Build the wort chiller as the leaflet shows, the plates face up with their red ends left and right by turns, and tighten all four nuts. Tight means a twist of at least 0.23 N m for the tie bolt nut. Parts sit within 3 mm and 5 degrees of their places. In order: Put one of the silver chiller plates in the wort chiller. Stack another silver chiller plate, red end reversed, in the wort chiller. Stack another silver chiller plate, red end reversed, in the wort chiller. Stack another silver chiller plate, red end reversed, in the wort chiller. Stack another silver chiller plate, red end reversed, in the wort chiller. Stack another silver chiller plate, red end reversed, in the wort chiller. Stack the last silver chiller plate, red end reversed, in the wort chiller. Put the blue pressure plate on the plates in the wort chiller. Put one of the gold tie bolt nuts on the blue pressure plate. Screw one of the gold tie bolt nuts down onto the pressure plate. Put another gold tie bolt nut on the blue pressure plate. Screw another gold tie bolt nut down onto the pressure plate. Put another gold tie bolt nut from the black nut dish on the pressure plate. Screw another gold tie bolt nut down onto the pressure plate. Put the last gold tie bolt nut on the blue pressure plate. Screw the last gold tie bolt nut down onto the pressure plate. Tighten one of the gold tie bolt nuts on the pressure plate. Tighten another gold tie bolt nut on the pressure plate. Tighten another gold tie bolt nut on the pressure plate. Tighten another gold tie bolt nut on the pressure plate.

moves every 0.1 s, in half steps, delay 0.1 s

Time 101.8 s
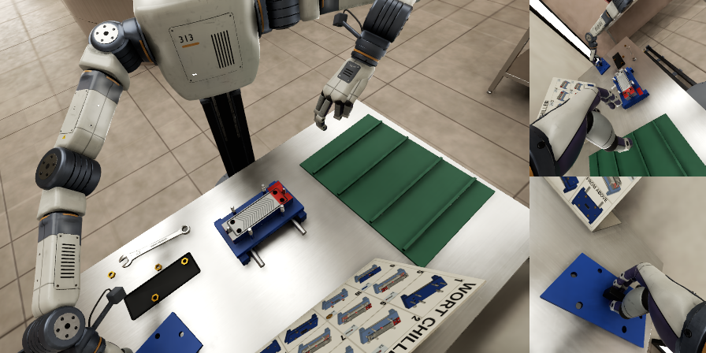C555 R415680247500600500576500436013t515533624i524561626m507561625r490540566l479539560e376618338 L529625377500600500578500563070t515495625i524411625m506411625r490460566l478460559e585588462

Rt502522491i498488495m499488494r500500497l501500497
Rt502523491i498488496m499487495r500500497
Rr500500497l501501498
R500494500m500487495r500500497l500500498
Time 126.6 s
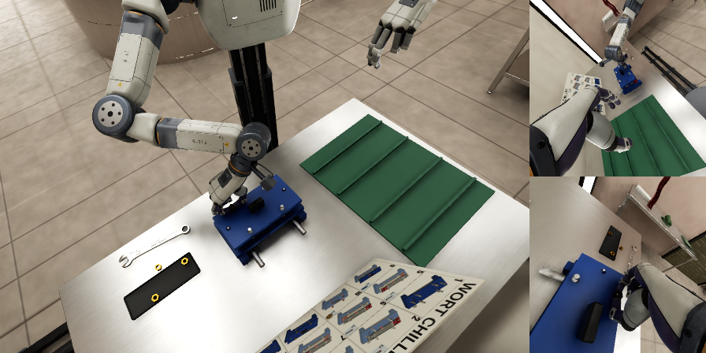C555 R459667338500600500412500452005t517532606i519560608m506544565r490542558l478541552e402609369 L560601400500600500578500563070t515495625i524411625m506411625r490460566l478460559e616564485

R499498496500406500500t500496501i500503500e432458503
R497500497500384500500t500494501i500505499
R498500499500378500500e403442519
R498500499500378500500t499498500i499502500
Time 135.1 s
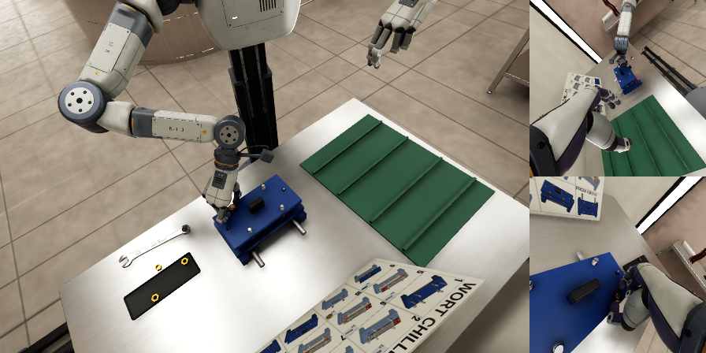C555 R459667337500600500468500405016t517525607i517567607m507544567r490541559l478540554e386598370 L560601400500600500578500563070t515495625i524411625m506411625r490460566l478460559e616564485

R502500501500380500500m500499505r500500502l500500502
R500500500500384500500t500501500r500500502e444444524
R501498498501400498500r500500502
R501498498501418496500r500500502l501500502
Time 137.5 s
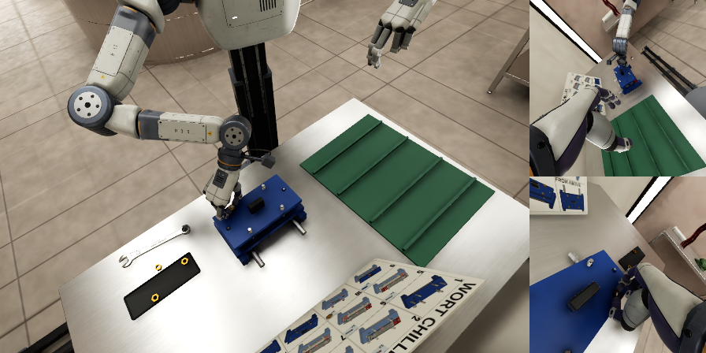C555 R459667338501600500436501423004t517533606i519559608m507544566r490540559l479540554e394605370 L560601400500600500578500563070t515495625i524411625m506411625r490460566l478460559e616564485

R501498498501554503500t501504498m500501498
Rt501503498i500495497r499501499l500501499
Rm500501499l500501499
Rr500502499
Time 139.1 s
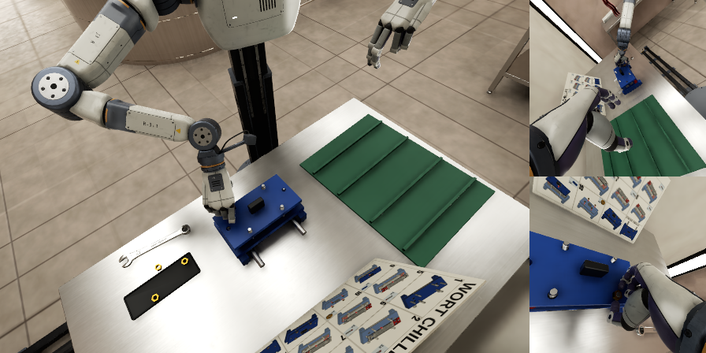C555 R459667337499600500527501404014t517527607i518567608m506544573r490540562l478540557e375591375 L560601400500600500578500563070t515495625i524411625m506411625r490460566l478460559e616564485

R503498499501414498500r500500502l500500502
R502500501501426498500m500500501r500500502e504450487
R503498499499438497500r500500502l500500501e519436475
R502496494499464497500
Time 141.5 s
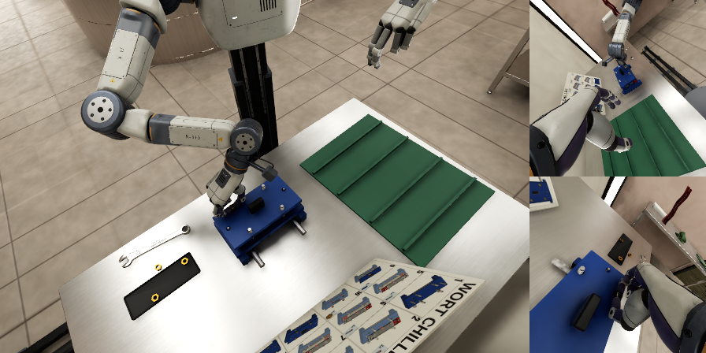C555 R459667338501600499417500445005t518532606i518559608m506544565r490540558l479541552e400607369 L560602400500600500578500563070t515495625i524411625m506411625r490460566l478460559e616564485

R499498497r499501499l500501499
hold
Ri501495497r500502499
R499500497503496499500t500502499i500497499r500501500
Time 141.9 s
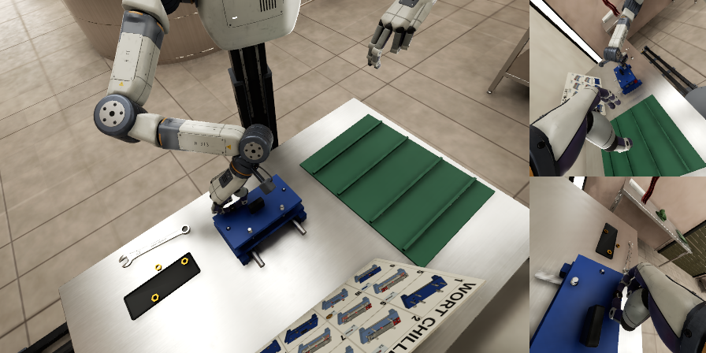C555 R459667338500600499408500461005t517532606i518560608m506545563r490541557l478542551e404609368 L560601400500600500578500563070t515495625i524411625m506411625r490460566l478460559e616564485

R499500497503492499500t500501500i500499500r500499500
R499500497500472500500t500498500i500502500
R497500497500428500500t500496501i500504500
R497500495500392500500t499494500i499507499m500499502r500500502l500499501e423450503
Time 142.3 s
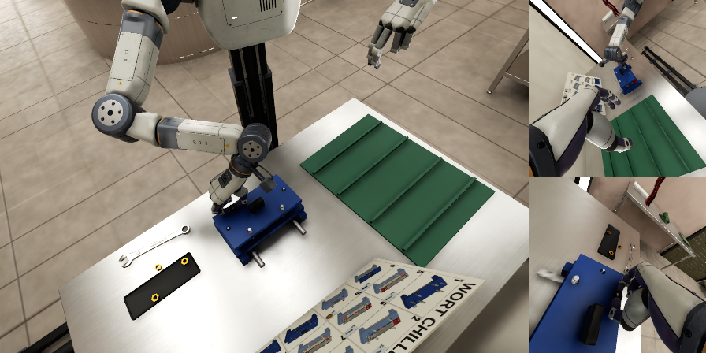C555 R459667337500600499412500453007t517531607i518561609m506545563r490541557l478542551e402608368 L560601400500600500578500563070t515495625i524411625m506411625r490460566l478460559e616564485

R496500499502376501500t500494500i499505499m500499506r500499504l501498503
R498500499502374501500m500498507l501498506
R500500500500372500500t500500499m500499507r500500506l500500504e404440530
R502500501501374498500t500502499m500500505l500499502
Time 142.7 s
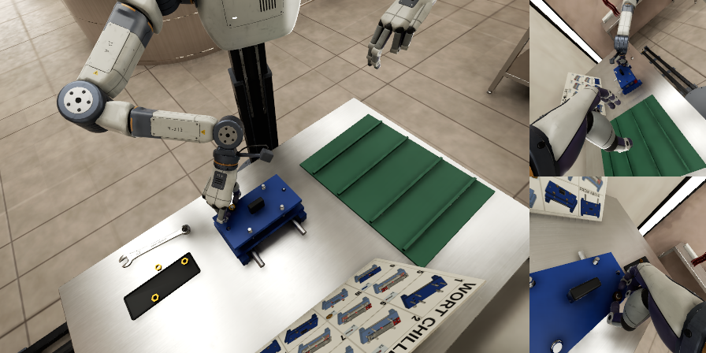C555 R459667337500600500472500404016t517525607i517567608m506543568r490540560l479540554e386598371 L560601400500600500578500563070t515495625i524411625m506411625r490460566l478460559e616564485

R502500501501376498500m500501504l500500502
R502500501501384498500t500502500r500500502
R501498498501406498500r500500502l500500502e475446505
R503498499501426498500
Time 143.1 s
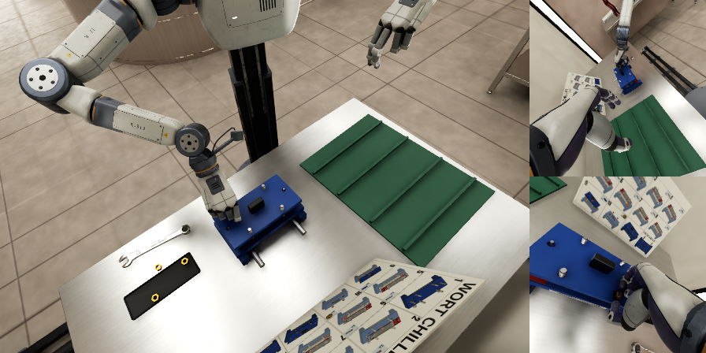C555 R459668337499600501553501415014t517526606i517567608m506543574r490540565l478540558e372587376 L560601400500600500578500563070t515495625i524411625m506411625r490460566l478460559e616564485

R503498499501434498500
R503498499501444498500l501500501
R499496496499468497500
hold
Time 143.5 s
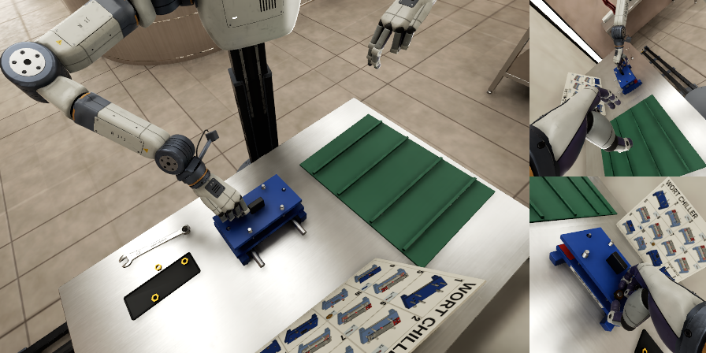C555 R459667337499600501586501450013t517527606i517567608m506544574r490540566l478539559e372577374 L560601400500600500578500563070t515495625i524411625m506411625r490460566l478460559e616564485

R500500500500498500500
R500500500
hold
Rt500502500i500498500
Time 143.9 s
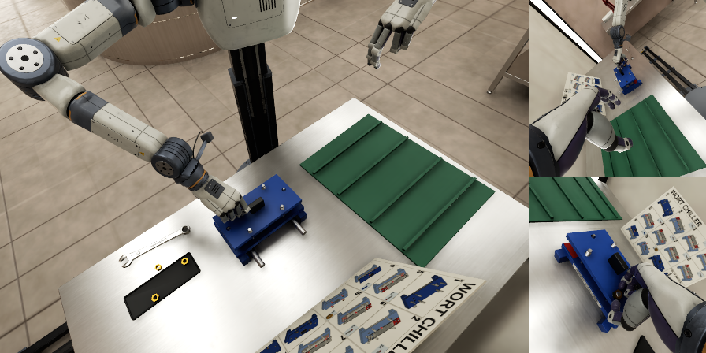C555 R459667336500600500589500454013t517528606i517567608m506544574r490540566l479540559e373576373 L560601400500600500578500563070t515495625i524411625m506411625r490460566l478460559e616564485

Rt501504500i501495500
R500500500500502500500
R500500500500506500500t500503500i500495500
R500500500500510500500t500502500i500496500
R499500502500528500500t500501500
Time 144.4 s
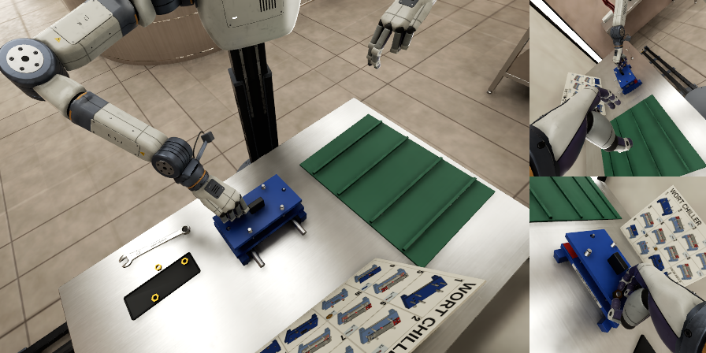C555 R459667336500600500588500452007t518531606i518562608m506544574r490540566l479540559e372576374 L560601400500600500578500563070t515495625i524411625m506411625r490460566l478460559e616564485

R499502502500554500500t500502498i501496498m500500499r500500499
R497502501500570500500t501509495i502490494m500500497r500500497l500500498
R497500501500584500500t502513493i503487492
R500498500500604500500t502510495i502489493m500500497r500500497l501500497
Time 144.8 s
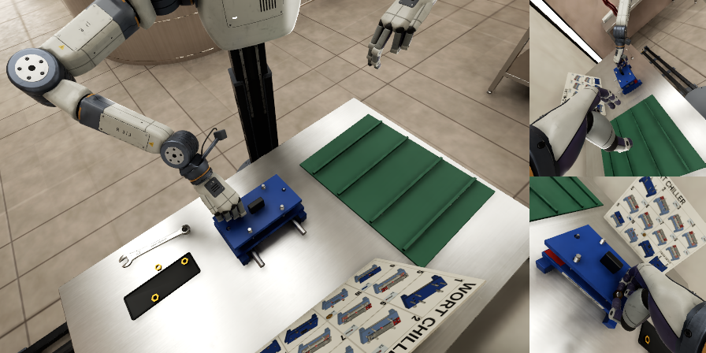C555 R459667337500600501569501427005t517533605i518560608m506544573r490540565l479540559e370584376 L560601400500600500578500563070t515495625i524411625m506411625r490460566l478460559e616564485

R500498500498618499500t501511496i501488494m500500497r500500497e554556477
R502498501498626499500t501510496i501489495m500500497r500500497l501500498
R500498500497626501500t501509497i502490496m500500497r500500497l500500498e591554464
R500498500499626502500t501508497i502491496m500500497r500500497l500500498
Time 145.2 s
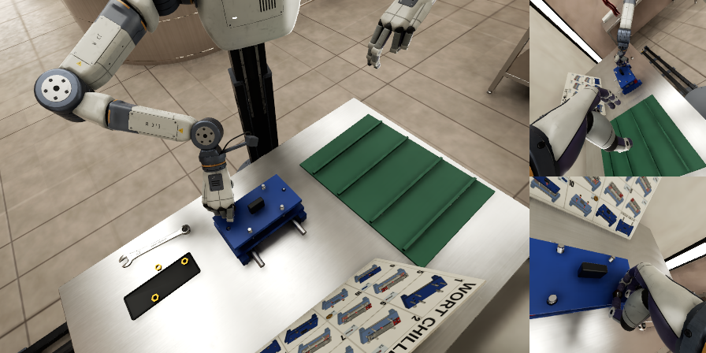C555 R459667337501600501497501400004t518533606i518559608m506544569r490540561l479540556e379595373 L560601400500600500578500563070t515495625i524411625m506411625r490460566l478460559e616565485

R501500498501626503500t500506497i501493496m500500497l500500498
R503500499502626501500t501505497i501494496m500500497r500501497l500501498e599552486
R503500499501602503500t501504498i501496497l500501498
R501500498501556503500t501503498m500501498e542512493
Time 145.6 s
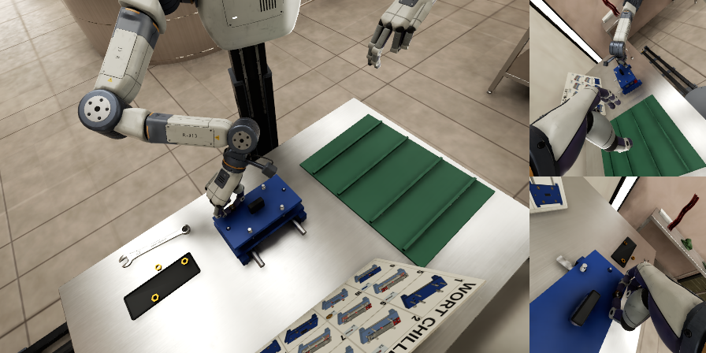C555 R459667338501600500421501439005t517532607i518559608m506544565r491540558l479540553e398607369 L560601400500600500578500563070t515495625i524411625m506411625r490460566l478460559e616564485

Rr499501499l500501499
Rm500501500r499502500
Rr499502500
Ri500496498r500501500
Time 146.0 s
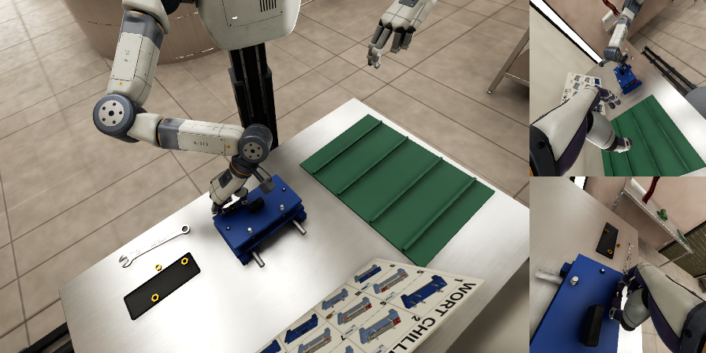C555 R459667338501600499408500460005t517533606i519560608m506545563r490542557l478541551e404609368 L560601400500600500578500563070t515495625i524411625m506411625r490460566l478460559e616565485

R499498497502494501500t500501499i500498499r500499500
R499498497500484500500t500499500i500501500
R497498495500448500500t500497500i500503500
R497498495500406500500t500495500i500505500m500500499
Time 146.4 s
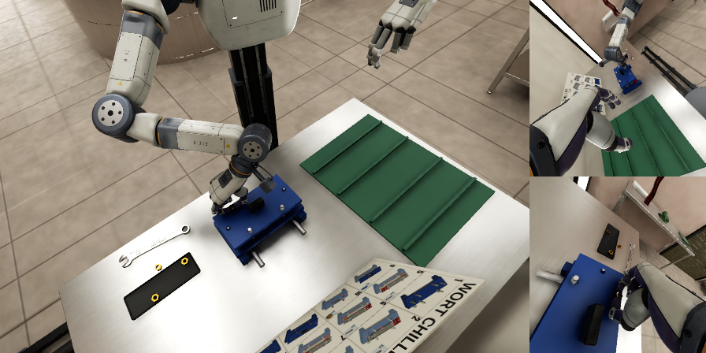C555 R459667338500600499410500456006t517532606i518561608m506545564r490542557l478542551e403608368 L560601400500600500578500563070t515495625i524411625m506411625r490460566l478460559e616565485

R497500497502382501500t500494501i500506500m500499504r500499503l500500502e413446508
R498500499502372501500i500504500m500500506r500499506l500499503
R500500500500372500500t500498500i499501500m500500506e403440527
R502500501500372500500t500501499m500500506l501498505
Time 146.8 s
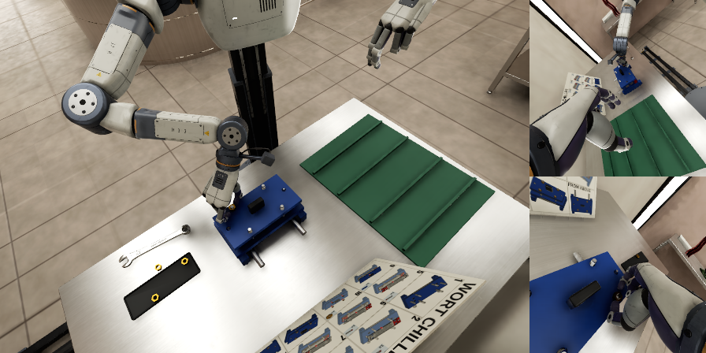C555 R459667336500600500462500407015t517525607i518567608m506544567r490541560l478541553e388599370 L560601400500600500578500563070t515495625i524411625m506411625r490460566l478460559e616565485

R502500501500374500500t500502499i499500499m500499505r500500502
R500500500501378498500r500500502l500500503e439442526
R500498500501398498500r500500502l500500502
R501498498501418498500r500500502
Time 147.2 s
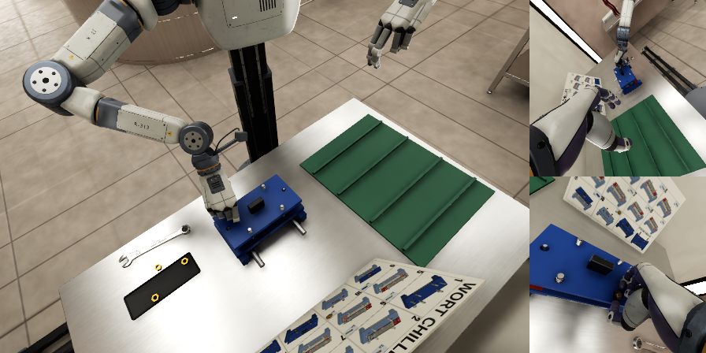C555 R459668337499600501547501411014t517527606i517567608m506544574r490540564l479539558e372588376 L560601400500600500578500563070t515495625i524411625m506411625r490460566l478460559e616564485

R502500501501432498500
R503500499501438498500e513444479
R501498496499458497500
R499496496499482497500
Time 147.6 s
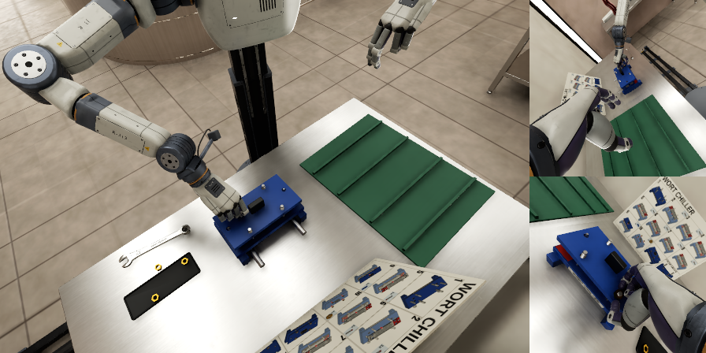C555 R459668337499600501585501447014t517527606i517567607m506544574r490540566l478539559e372578374 L560601400500600500578500563070t515495625i524411625m506411625r490460566l478460559e616565485

hold
hold
hold
Rt500505500i500495500
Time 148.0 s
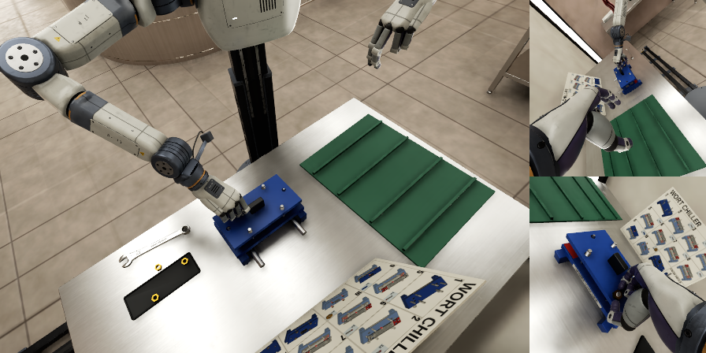C555 R459667337500600500589500454014t517527606i517567607m506544574r490540566l478539559e373576373 L560601400500600500578500563070t515495625i524411625m506411625r490460566l478460559e616565485

R501502498500504500500
R500502500500506500500
R499500502502514501500t500502500i500496500
R499500502502536501500
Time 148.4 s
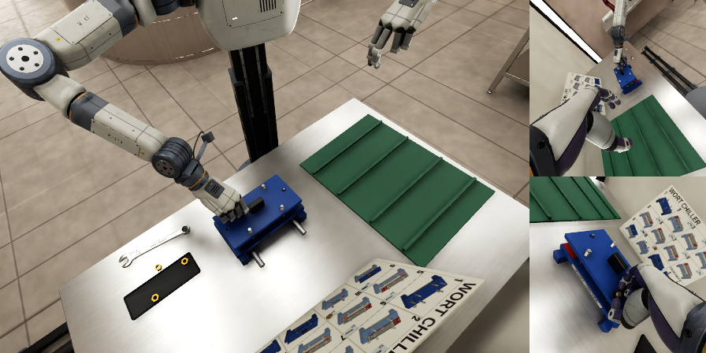C555 R459667336500600500588500452007t517531606i518563608m506544574r490540566l478539559e372576374 L560601400500600500578500563070t515495625i524411625m506411625r490460566l478460559e616565485

R499502502499560502500t500500499i500497499
R498500499497574501500t501507496i502491495m500500498r500500498l500500498
R498500499498590499500t502513493i503486492m500500497r500500497l501500497
R498498499498608499500t502512494i503487492m500500497r500500497
